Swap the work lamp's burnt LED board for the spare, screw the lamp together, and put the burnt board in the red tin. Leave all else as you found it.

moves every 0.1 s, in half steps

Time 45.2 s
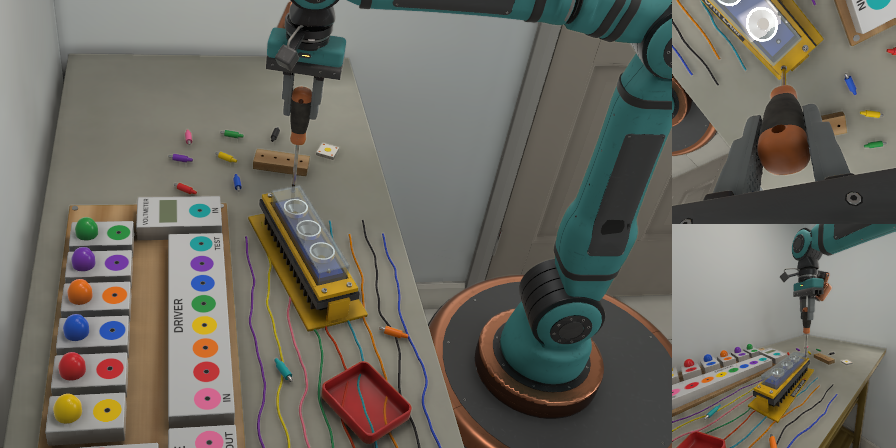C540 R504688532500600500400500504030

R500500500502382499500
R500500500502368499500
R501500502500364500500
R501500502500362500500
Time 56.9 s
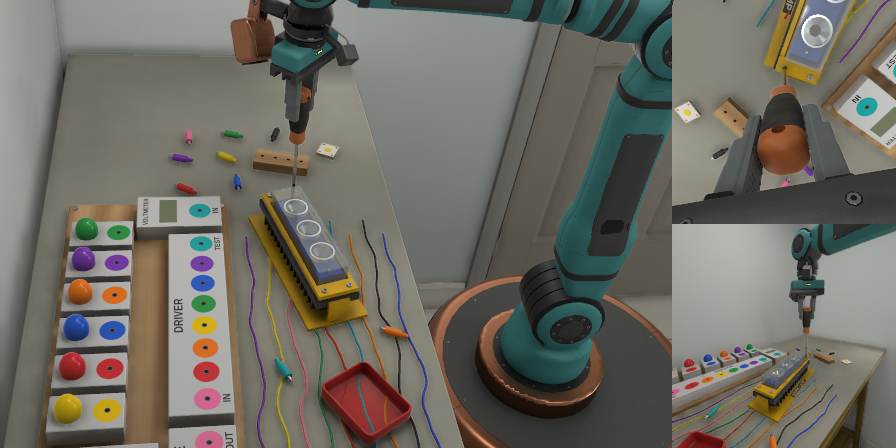C540 R504688533500600500456500410030

R502500499502364499500
R502500499502362499500
R503500500502364499500
R503500500502364499500
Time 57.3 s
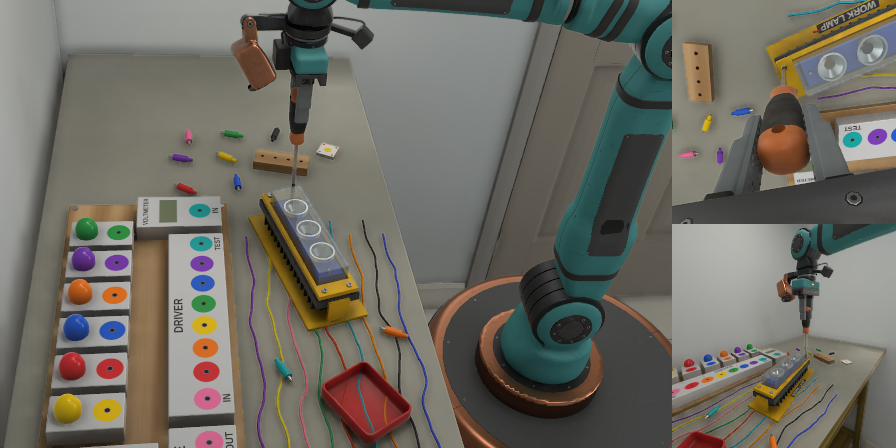C540 R503688532500600500533500406030

R503500500502364499500
R503500500502362499500
R503500500502362499500
R503500500502364499500
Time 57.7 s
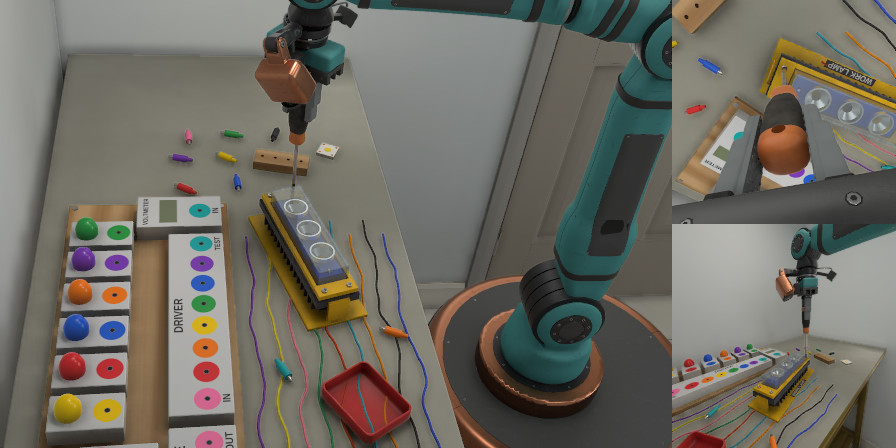C540 R504688532500600500591500458030

R503500500502364499500
R504500502502364499500
R504500502502364499500
R504500502502364499500
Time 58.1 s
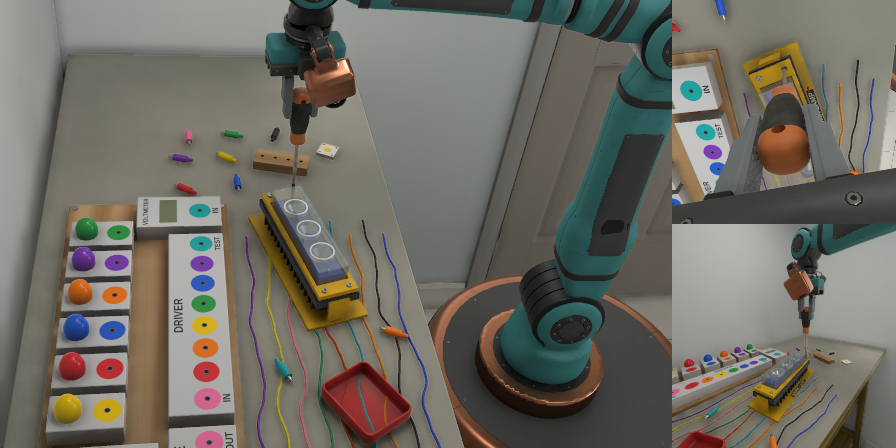C540 R504688532500600499593500536030

R504500502503364500500
R504500502503364500500
R504500502503364500500
R503500503502370499500
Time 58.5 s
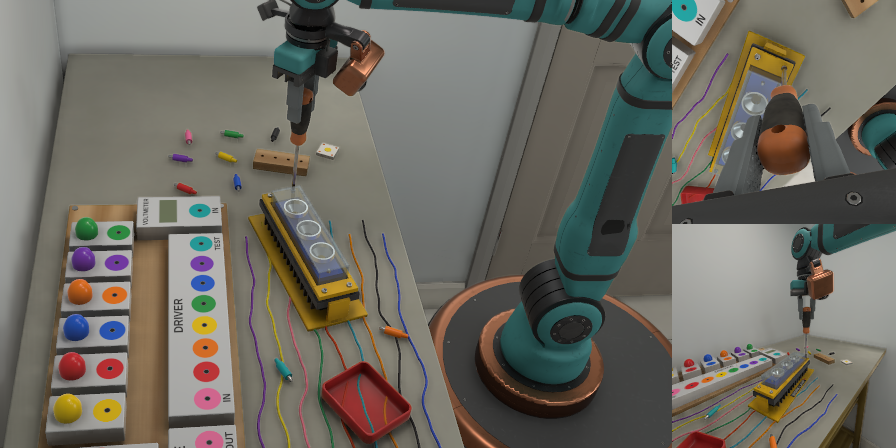C540 R504688532500600500540500592030

R503500503502408499500
R501500502502450499500
hold
hold
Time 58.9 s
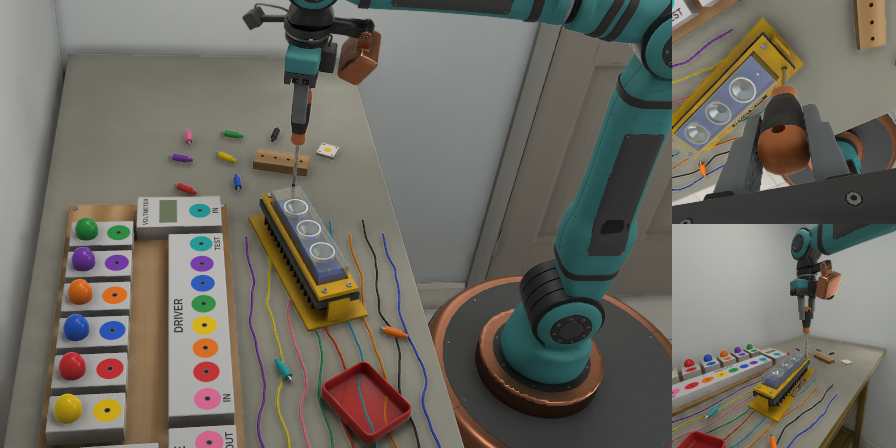C540 R504688532500600500510500600030

hold
hold
R503472500501508502500
R505446496501516502500
R515426474501530502500
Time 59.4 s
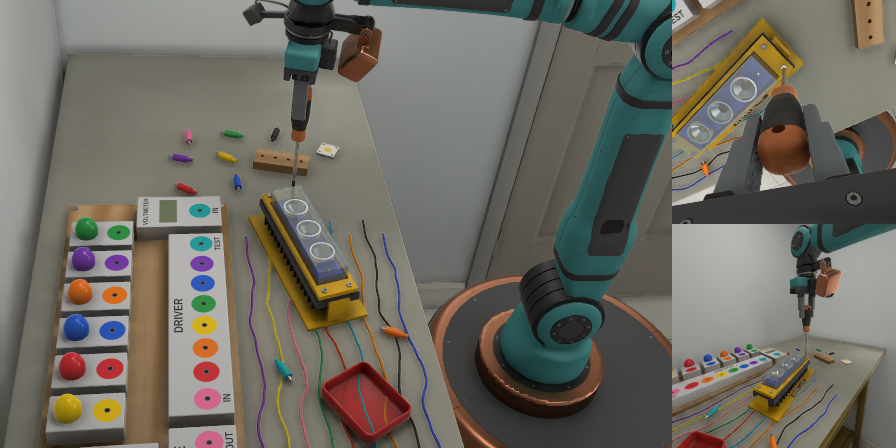C540 R504684532500600500513500599030

R525428447500540500500
R539452414500548500500
R549476389500550500500
R556494375498550501500
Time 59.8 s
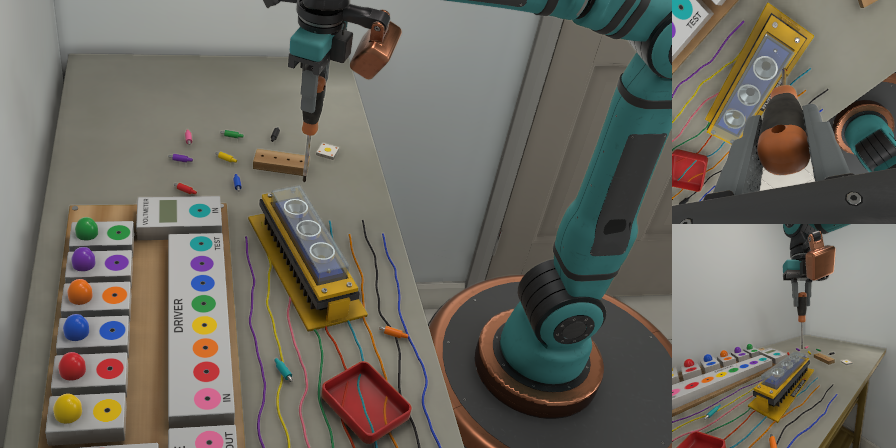C540 R509676520500600501537499593030

R559500370498548501500
R559502370497548500500
R558502368497550500500
R558504371497550500500
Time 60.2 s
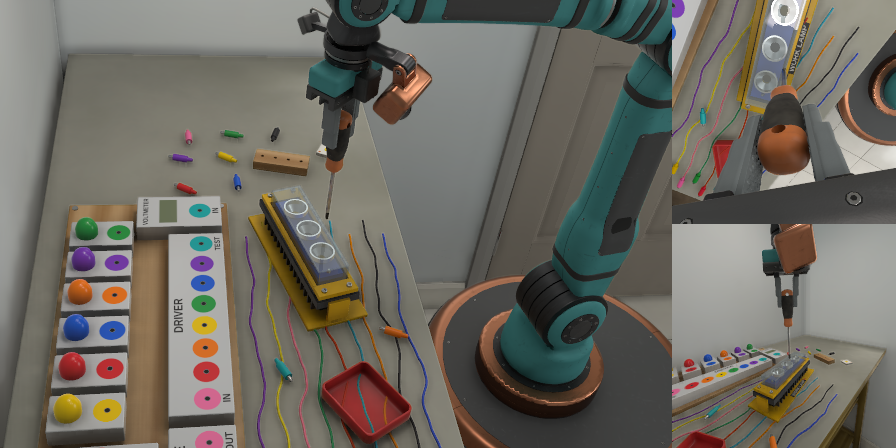C540 R519676498500600501562499578030

R554506376497550500500
R542520405497550500500
R529534438497554500500
R515532471499580498500
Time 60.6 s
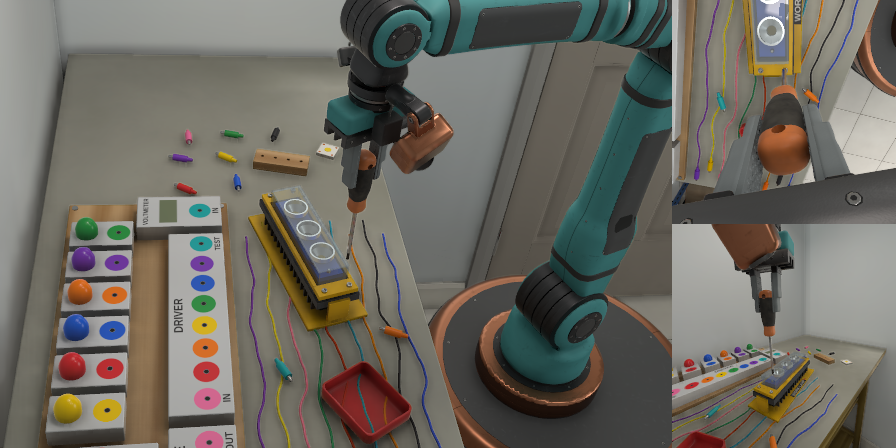C540 R526679481500600500582500557030

R506518492500608500500
R500504500500630500500
R500498503498640501500
R500498503498642501500
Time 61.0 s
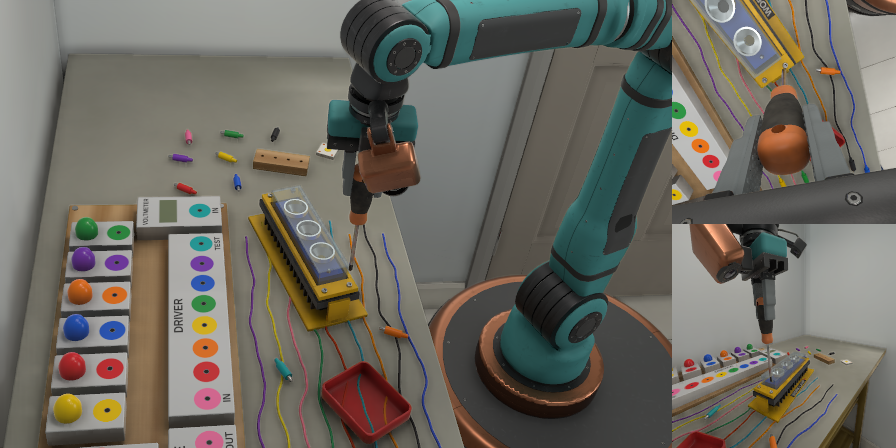C540 R527682479501600501600499502030

R501496504500642503500
R501496504501642502500
R503496503500642500500
R503498503500642500500
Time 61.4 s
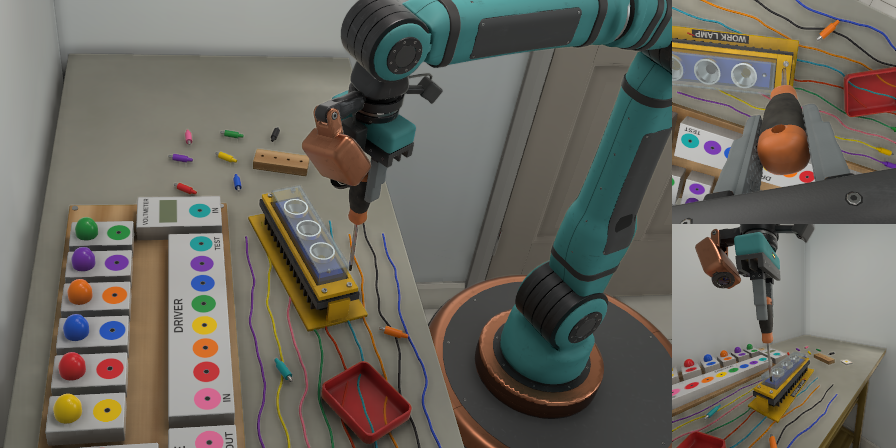C540 R527681480500600500561500421030

R503498503500642500500
R503498503501642502500
R503498503501642502500
R504498502501642502500
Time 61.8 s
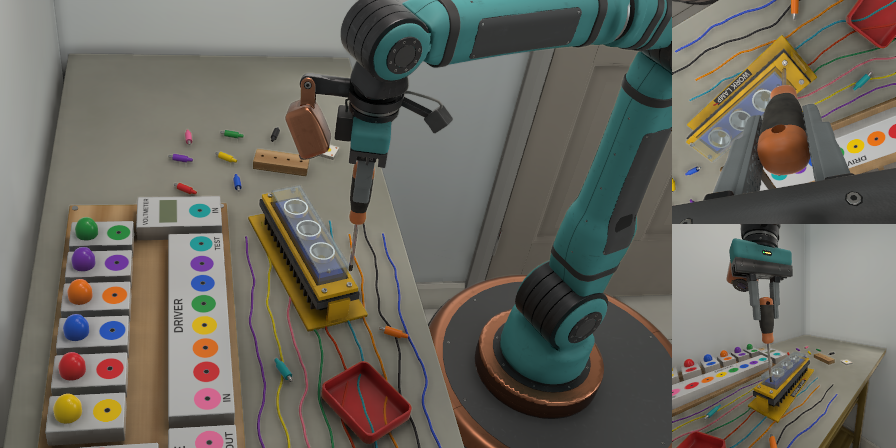C540 R527682480500600500483500401030

R504496502500642500500
R504496502500642500500
R504496502500634500500
R504498502500596500500
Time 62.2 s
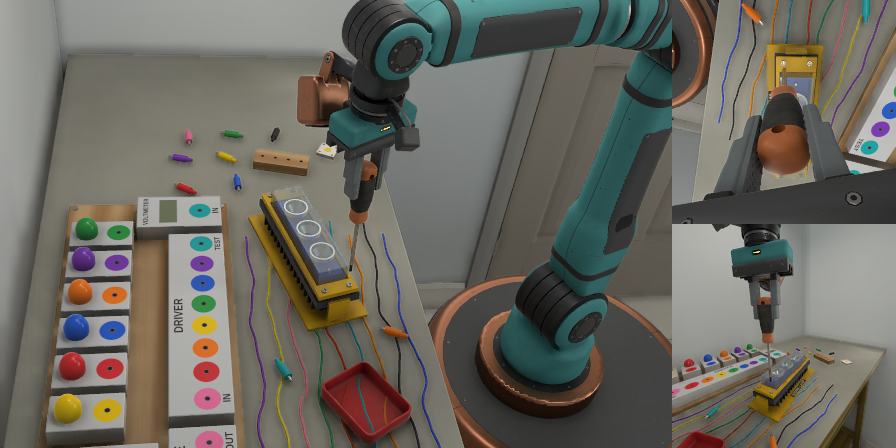C540 R527681480500600500416500445030

hold
hold
R501498502500504500500
hold
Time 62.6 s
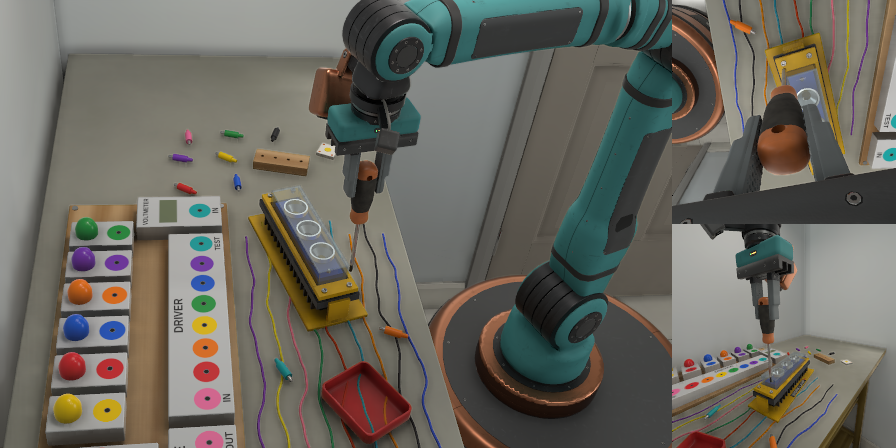C540 R527682480500600500406500466030

hold
hold
R503510500500502500500
R504524499
R504530499
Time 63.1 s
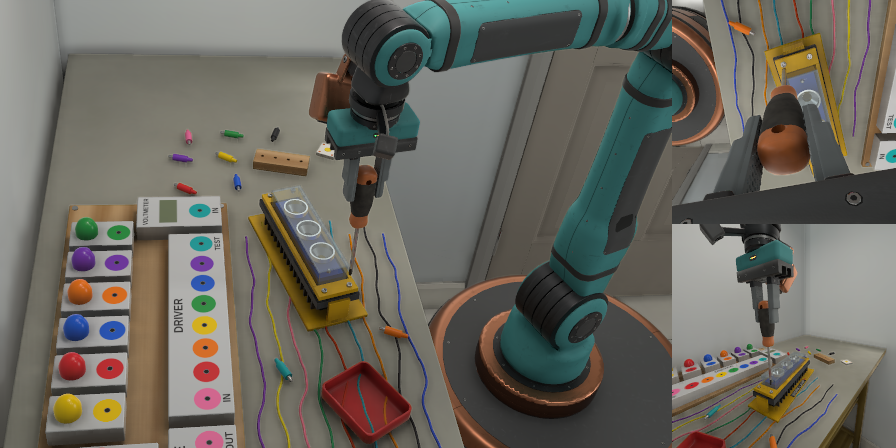C540 R527684480500600500406500466030

R504526502500502500500
R503520503
R503516503
R501510502498488501500
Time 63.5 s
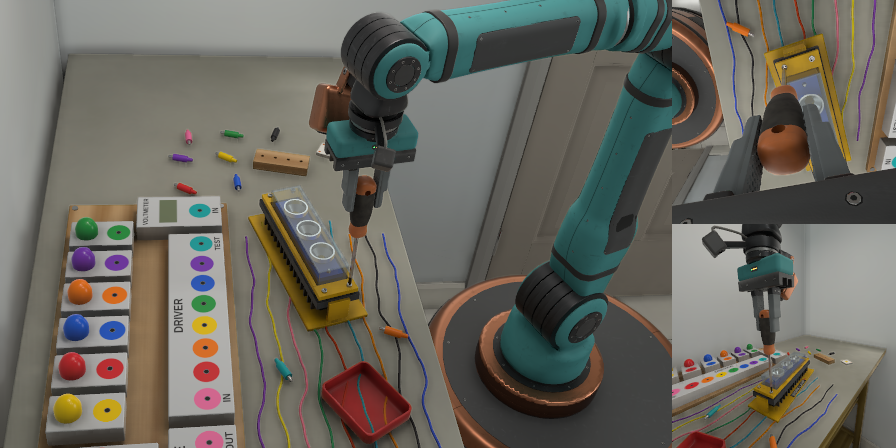C540 R527688480500600500406500467030

R501504502498468501500
R500500500500430500500
R498500501500396500500
R500500500500370500500
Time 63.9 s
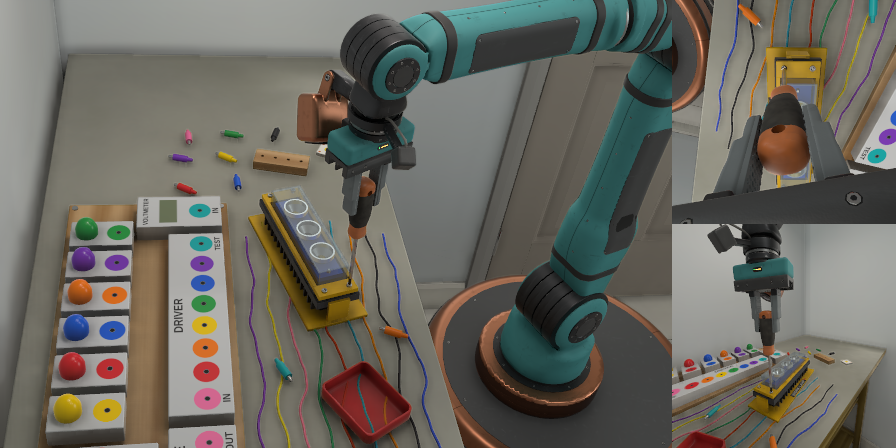C540 R527688480500600500427500431030

R500500500500360500500
R500500500500356500500
R500500500500356500500
R500500500500356500500
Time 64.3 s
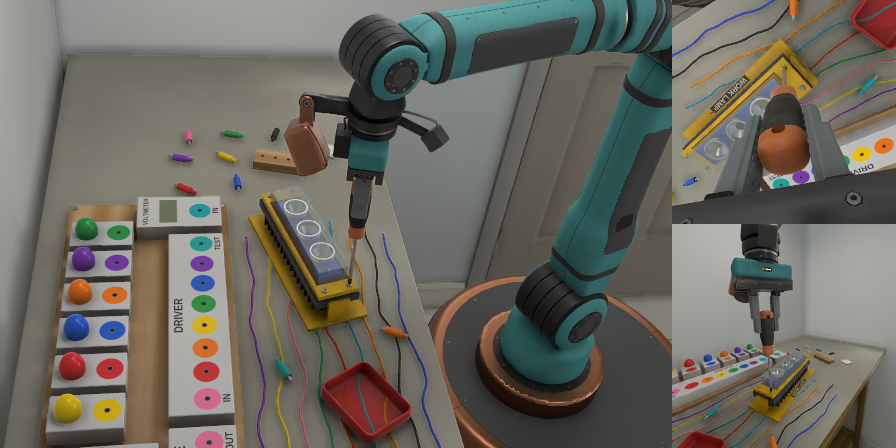C540 R527688480500600500501500400030

R501500502500356500500
R501500502500356500500
R501500502500358500500
R501500502500358500500
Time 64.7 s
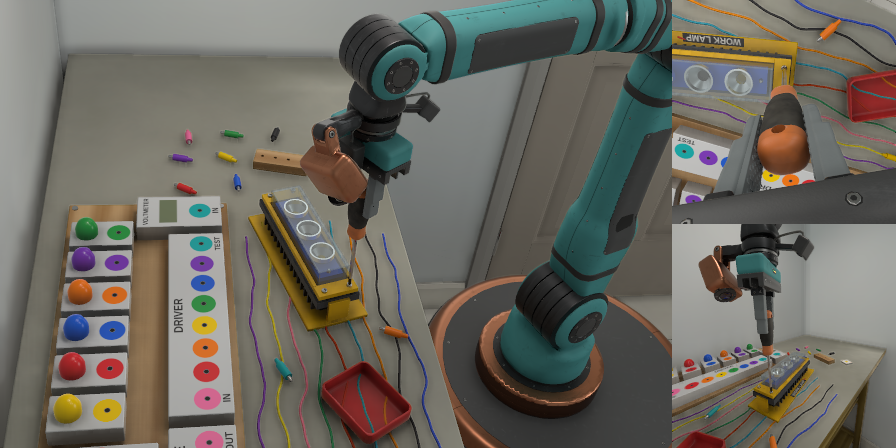C540 R527688479500600500575500434030

R503500500501356502500
R503500500501356502500
R503500500501356502500
R501500502501356502500
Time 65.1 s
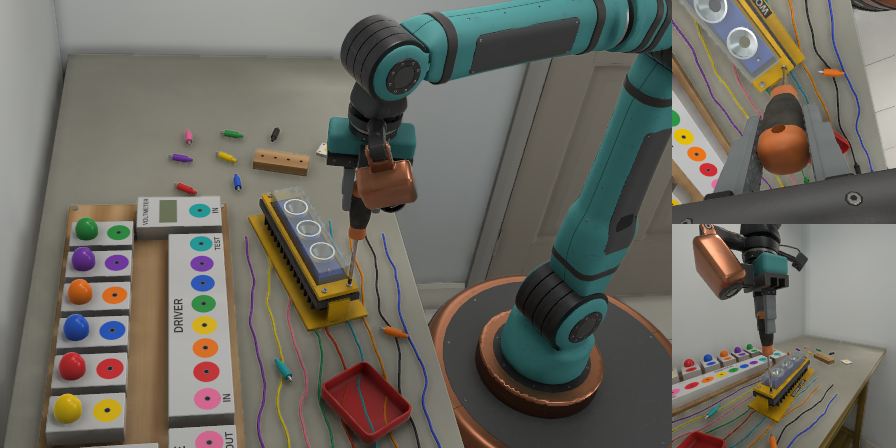C540 R527688479500600500599500511030

R501500502501356502500
R501500502501356502500
R501500502501358502500
R501500502501356502500
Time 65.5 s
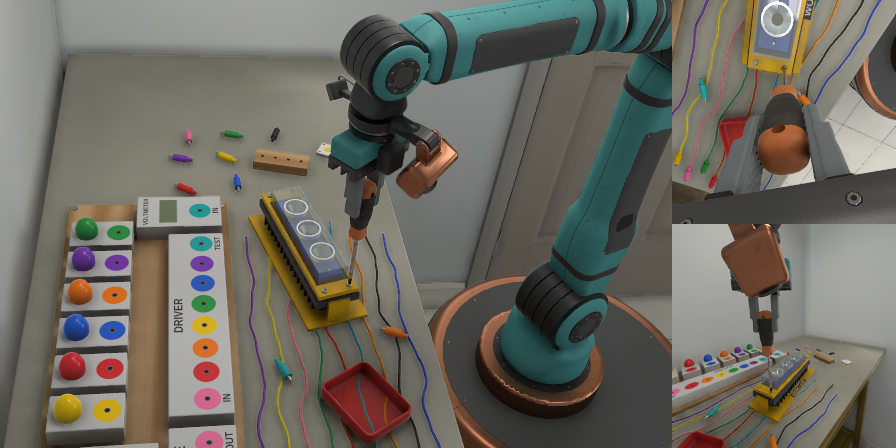C540 R527688479501600500559500581030

R503500503501356502500
R503500503500356503500
R503500503500364503500
R501500502500404503500
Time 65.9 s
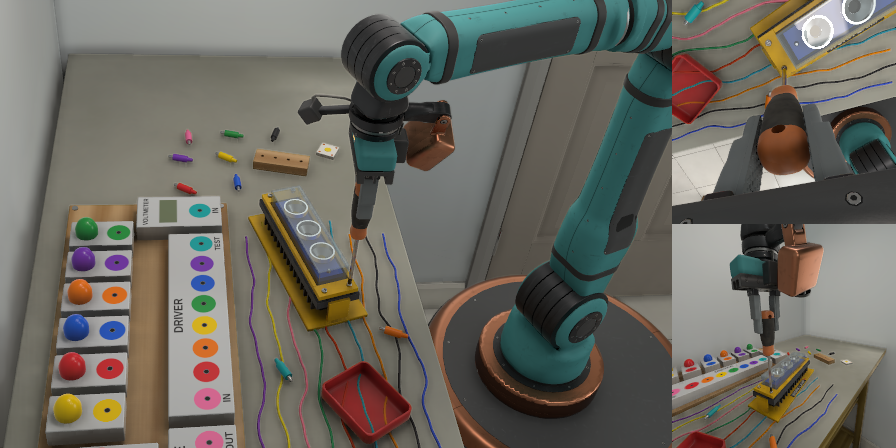C540 R528688479501600500482500598030

R501500502501448502500
hold
hold
hold
hold
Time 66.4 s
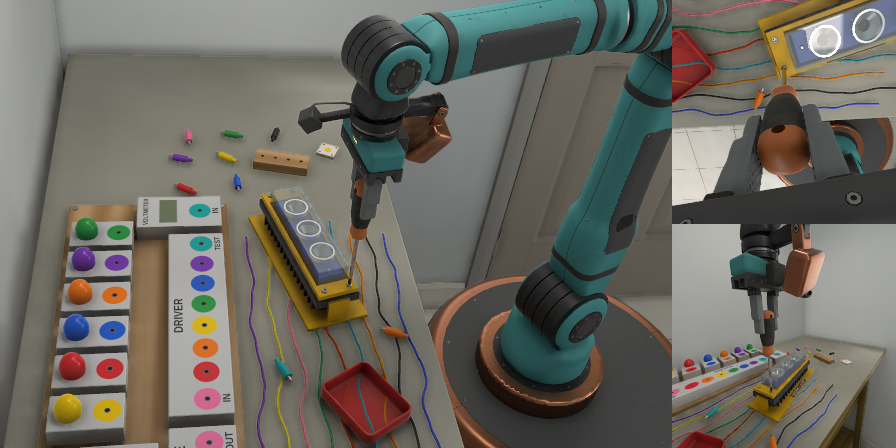C540 R528688479501600500468500595030

R501492502498514501500
R501486502498536501500
R501484502500574503500
R503488500501606502500
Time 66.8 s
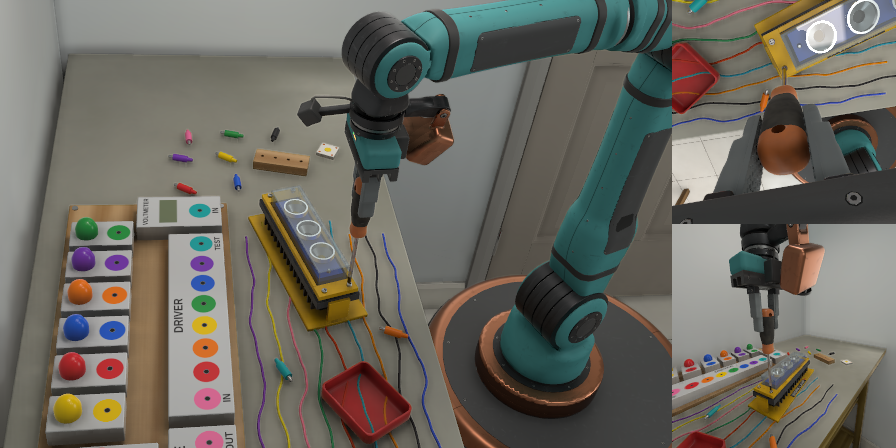C540 R528687479500600500486500599030

R503494500500630500500
R500498500499638498500
R498498501498642501500
R498498501498642501500
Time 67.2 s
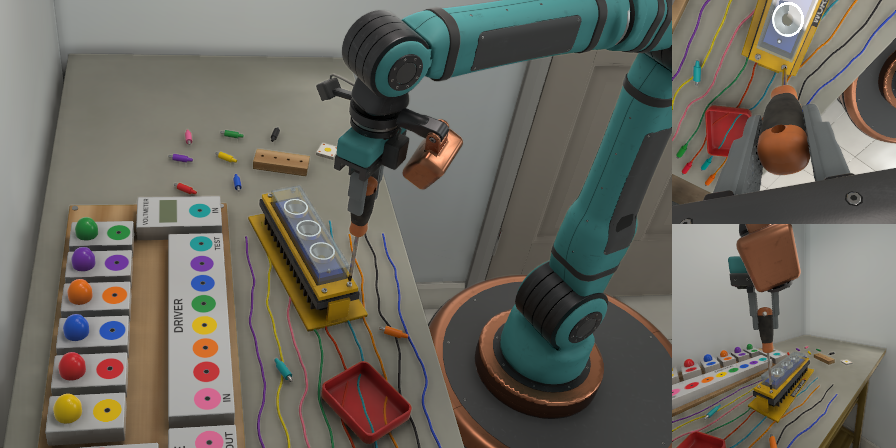C540 R527687479500600500559500581030

R501498502500642500500
R501498502500642500500
R500498503500642500500
R500498503498642501500
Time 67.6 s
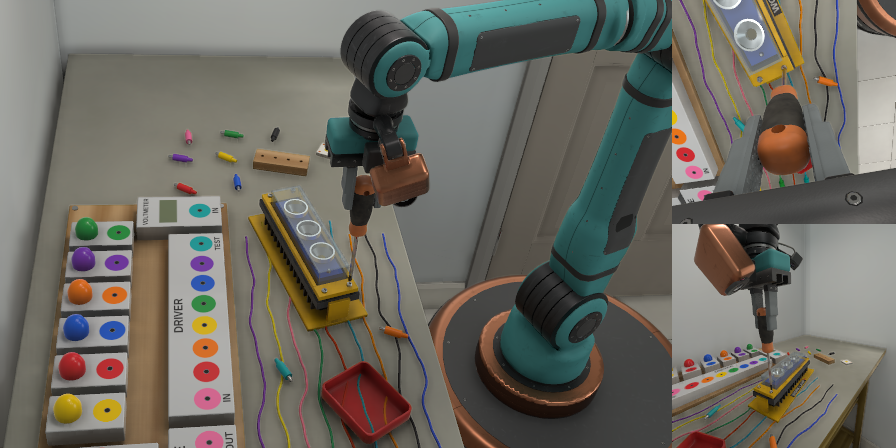C540 R527687479500600500599500511030

R500498503498642501500
R500498503498642501500
R501498504500644500500
R501498504500644500500
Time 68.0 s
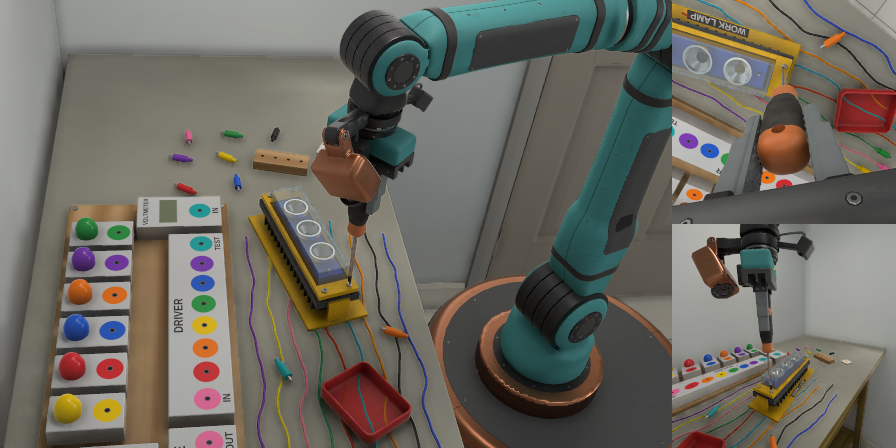C540 R527687479500600500575500434030

R503498503500642500500
R503496503501642502500
R503496503501642502500
R503496503500642500500
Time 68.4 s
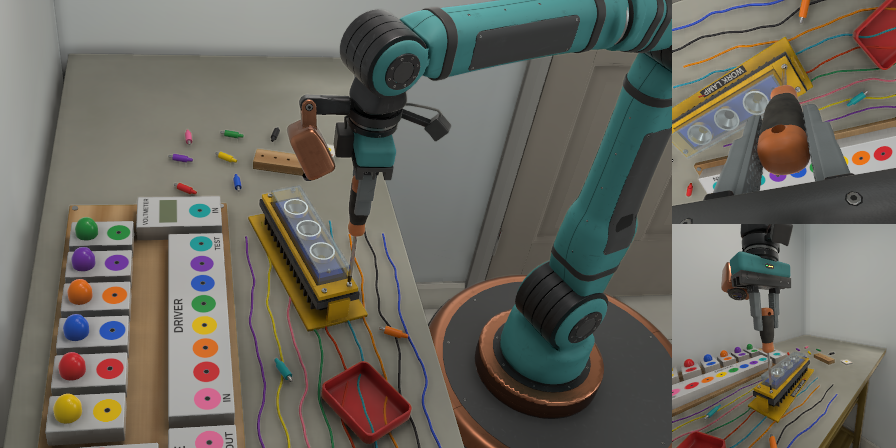C540 R527687480500600500501500400030

R504498502500642500500
R505498503500642500500
R504498502500644500500
R504498502500636500500
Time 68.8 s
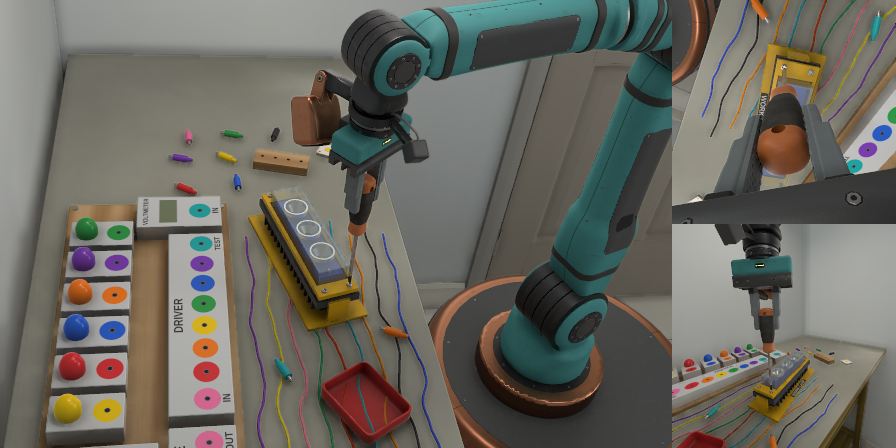C540 R527687480500600500427500432030

R504504502500604500500
R503510500
R501508502500484500500
R500504500500424500500
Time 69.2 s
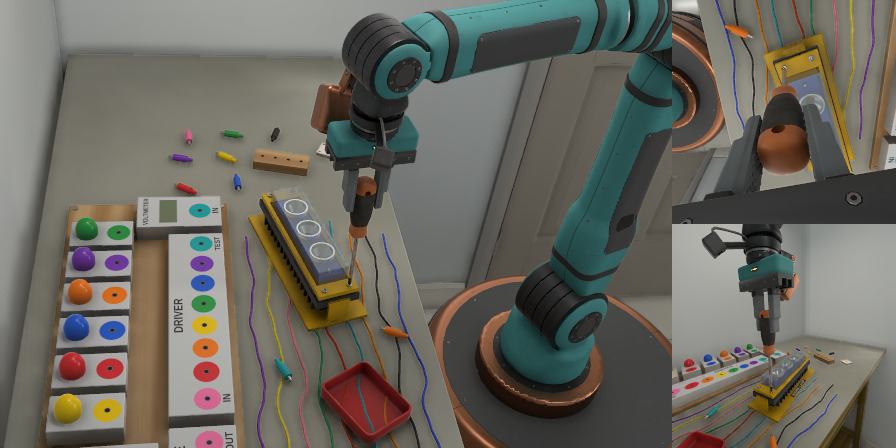C540 R528688480500600500406500467030

R498500501500382500500
R500500500500368500500
R500500500500364500500
R500500500500362500500
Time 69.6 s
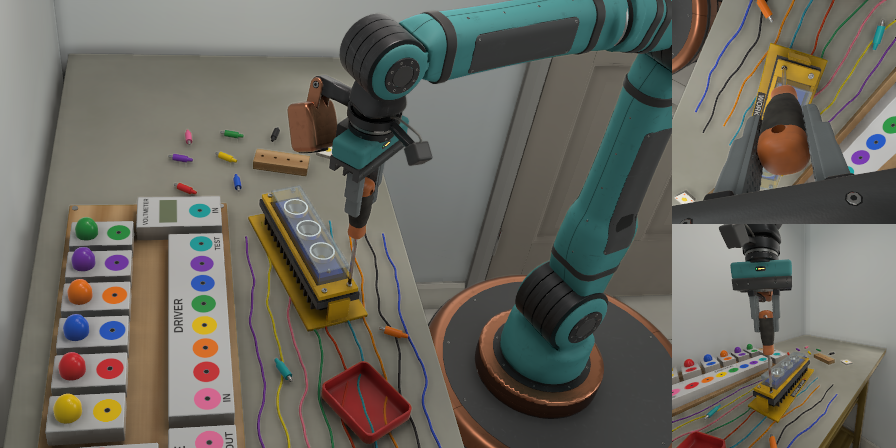C540 R527688480500600500449500414030

R500500500500362500500
R501500502500362500500
R501500502500362500500
R501500502500362500500
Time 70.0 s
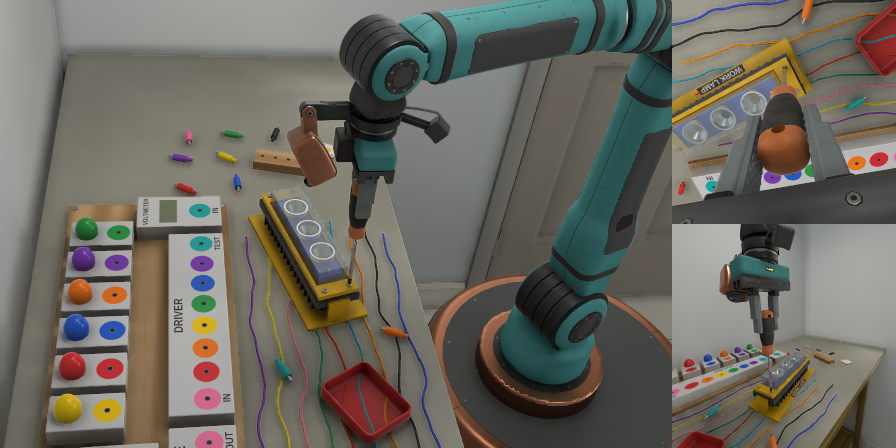C540 R527688480500600500526500403030

R503500500500362500500
R503500500500362500500
R503500500500360500500
R503500500500362500500
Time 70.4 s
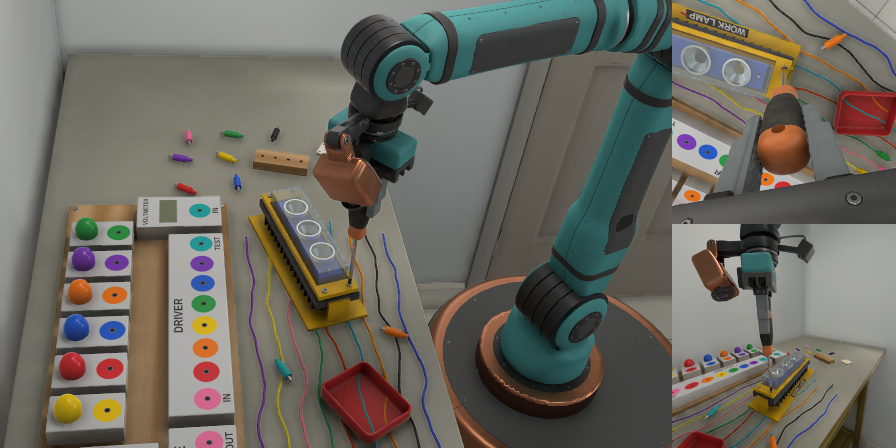C540 R527688479500600500587500451030

R501500502500362500500
R501500502500362500500
R501500502500362500500
R503500500501362502500
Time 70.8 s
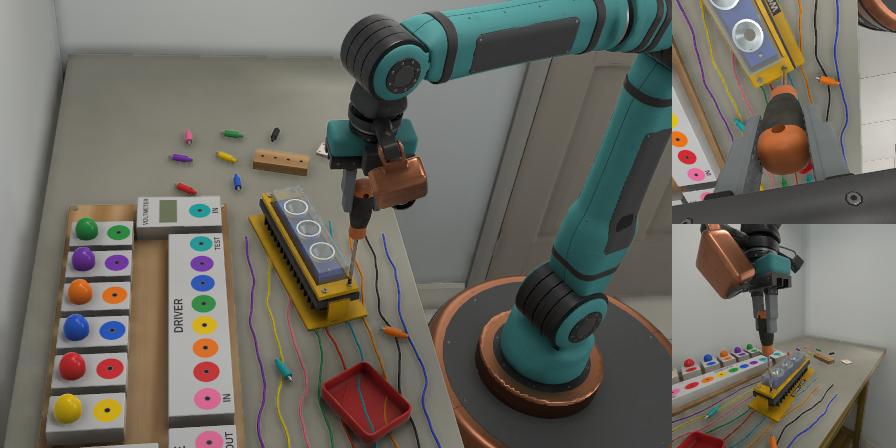C540 R527688479500600500596500528030

R504500502501362502500
R504500502501362502500
R503500503500362500500
R503500503500362500500
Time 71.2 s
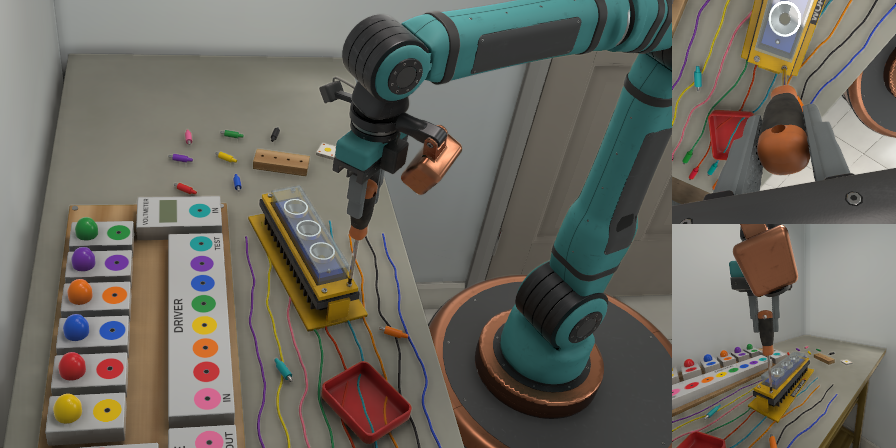C540 R528688479500600500555500583030

R503500503500360500500
R503500503501368502500
R503500503501406502500
R501500502501448502500
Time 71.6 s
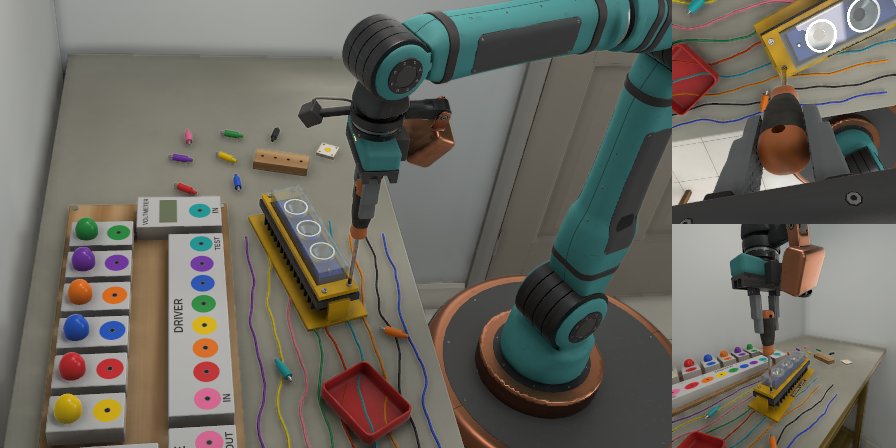C540 R528688479500600500475500597030

hold
hold
hold
R500500503500500500500
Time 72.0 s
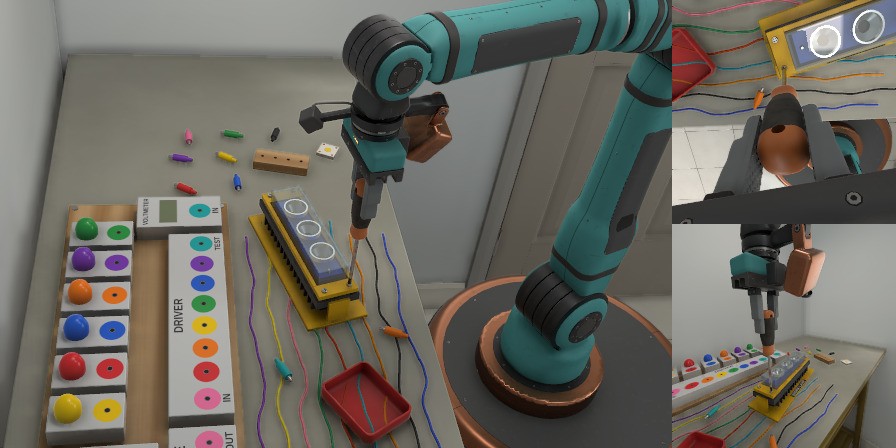C540 R528688479500600500467500594030

hold
hold
R501492502501516502500
R503486500501536502500
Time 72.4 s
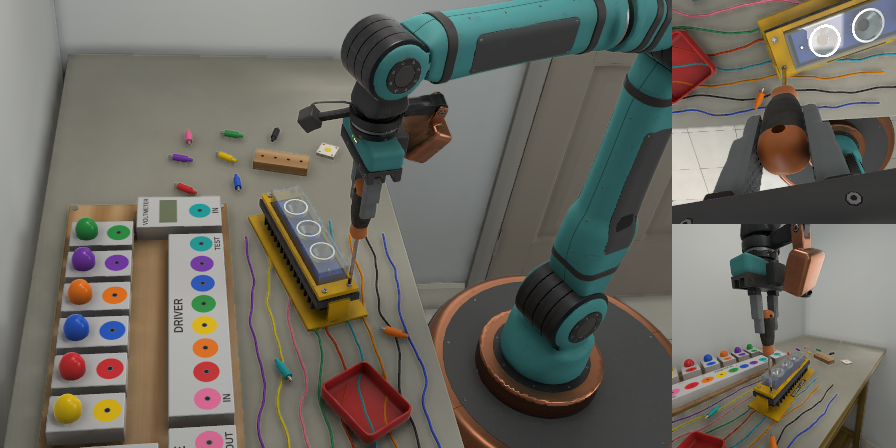C540 R528688479501600500472500596030

R503484500501574502500
R501488502500606503500
R501494502498630501500
R500498500498640501500
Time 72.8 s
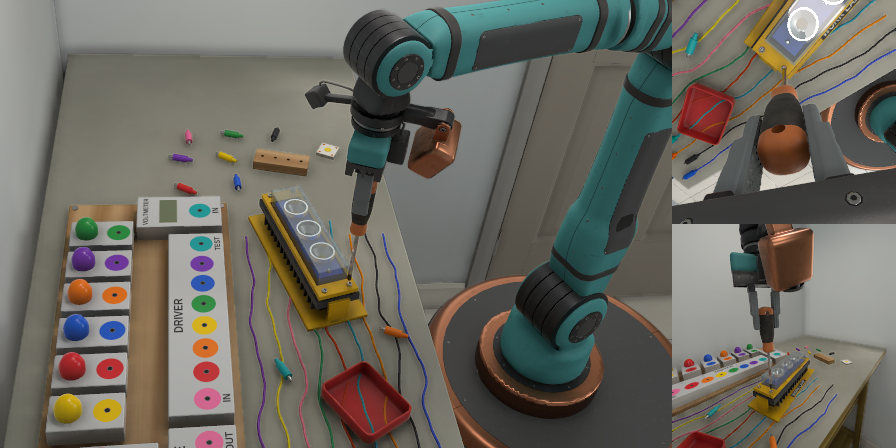C540 R528686479500600500531500595030

R500498500497642500500
R500498500499642498500
R500498503500642500500
R500498503500642500500
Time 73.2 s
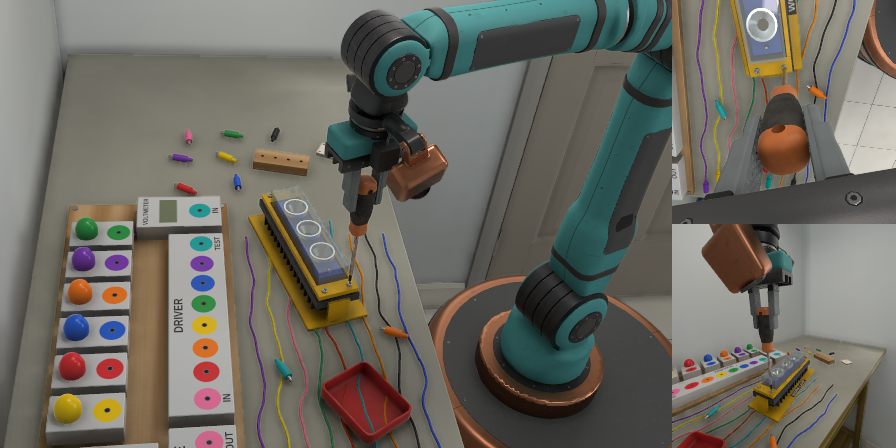C540 R527687479500600500591499541030

R500498503498642501500
R500498503498642501500
R500498503498642501500
R500498503500642500500
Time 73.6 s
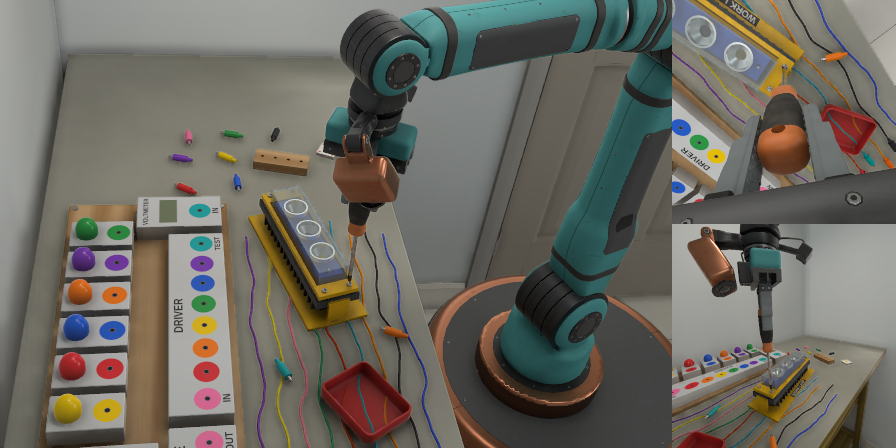C540 R527687479500600500592500460030

R503498503500644500500
R503498503500644500500
R503496503500642500500
R503496503501642502500
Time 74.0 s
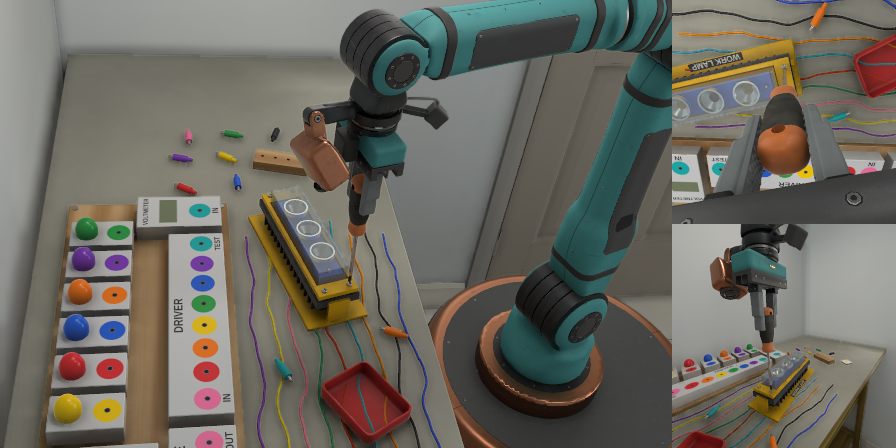C540 R527687480500600500532500405030

R503498503501642502500
R504498505500642500500
R504498505500642500500
R503498503500644500500
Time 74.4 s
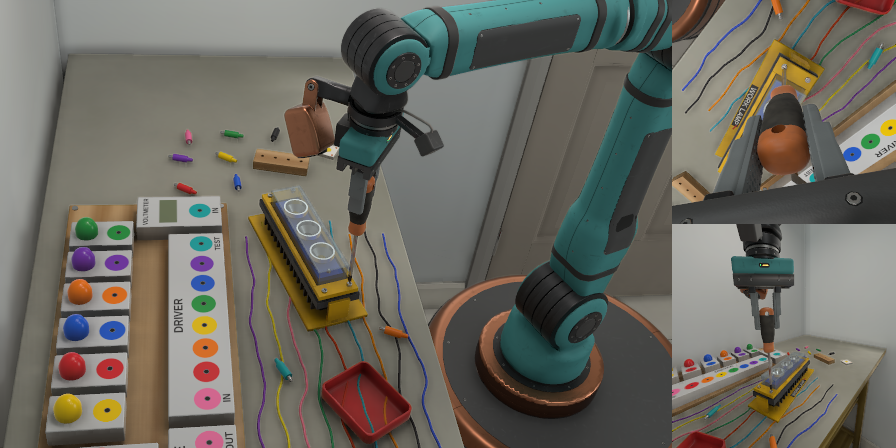C540 R527687480500600500451500413030

R504498502500644500500
R504498502500636500500
R504502502500602500500
R503508500
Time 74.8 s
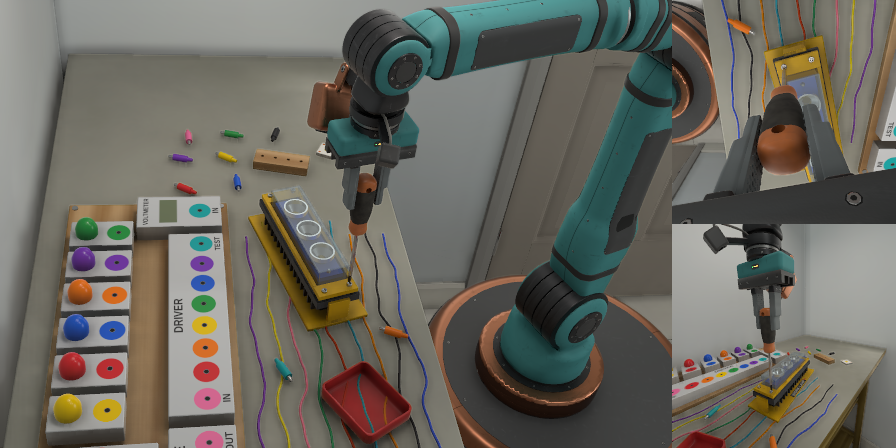C540 R527687480500600500406500466030

R502508499500484500500
R500504500500424500500
R498500501500384500500
R498500501500368500500
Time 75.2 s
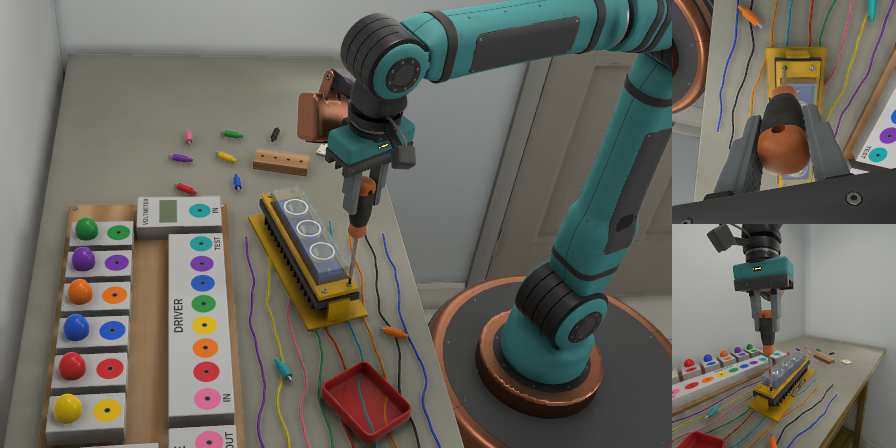C540 R527688480500600500426500432030

R500500500500364500500
R501500502500362500500
R501500502500362500500
R501500502500362500500
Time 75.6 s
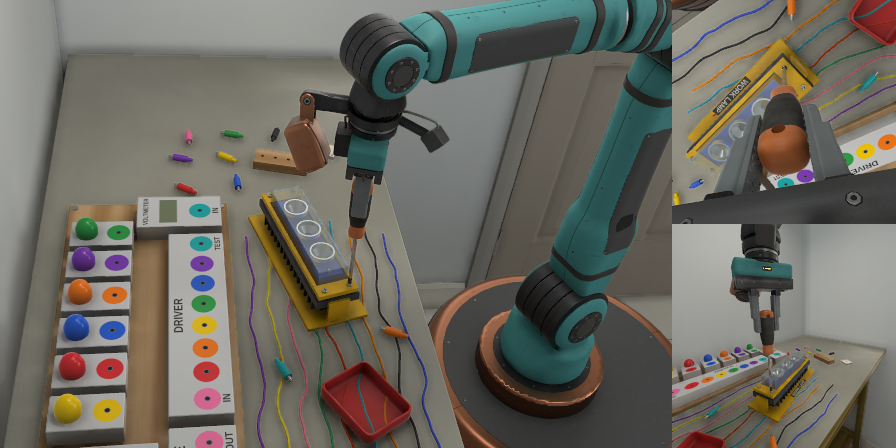C540 R527688480500600500497500400030

R501500502500362500500
R503500500500362500500
R503500500500362500500
R503500500500362500500
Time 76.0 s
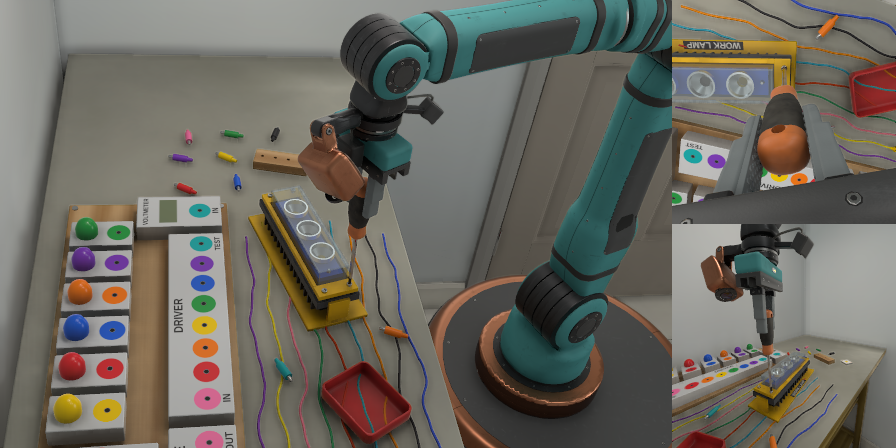C540 R527688479500600500570500428030

R503500500500364500500
R503500500500364500500
R503500500502362499500
R503500500502362499500
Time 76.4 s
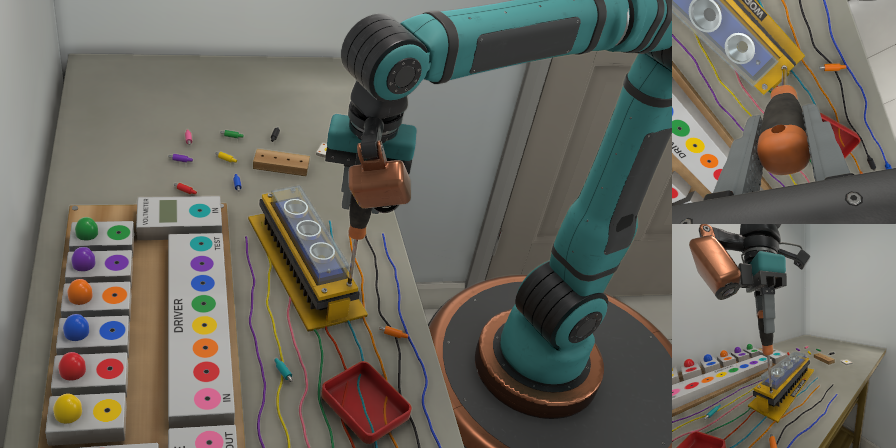C540 R527688479500600500600500499030

R501500502500362500500
R503500503500362500500
R503500503500362500500
R504500502501362502500
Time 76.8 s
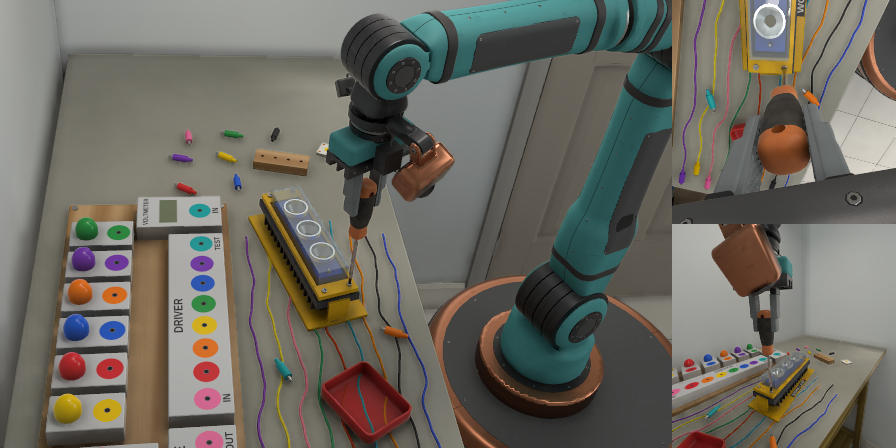C540 R528688479500600500570500571030

R503500503501362502500
R503500503501362502500
R503500503500362500500
R503500503501370502500
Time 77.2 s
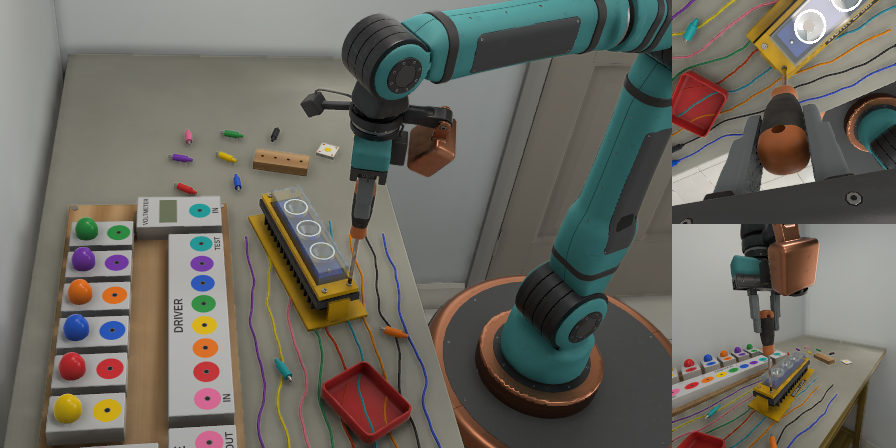C540 R528688479500600500498500600030

R503500503501406502500
hold
hold
hold
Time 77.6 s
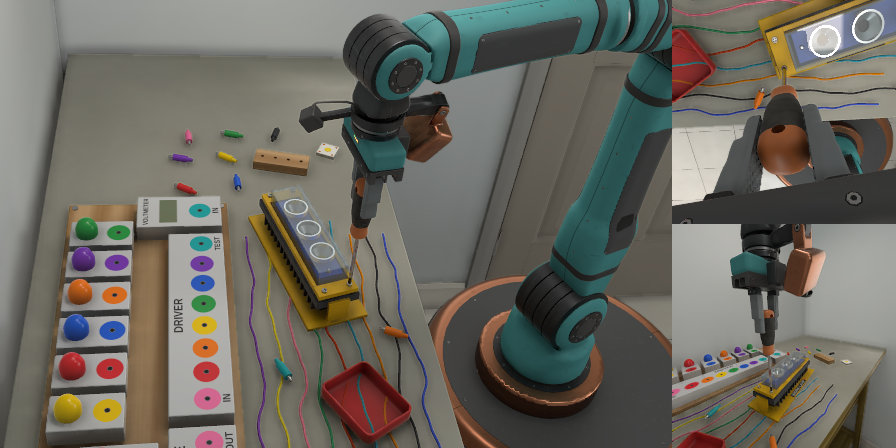C540 R528688479500600500468500595030

hold
R501492502500514500500
R501486502500536500500
R501484502500574500500
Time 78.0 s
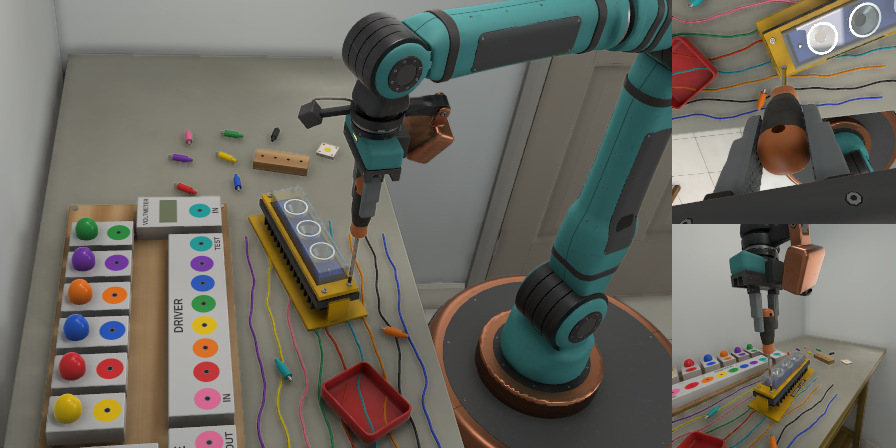C540 R528687479500600500479500598030

R501490502500608500500
R500494500500630500500
R500498500498638501500
R500498500498642501500
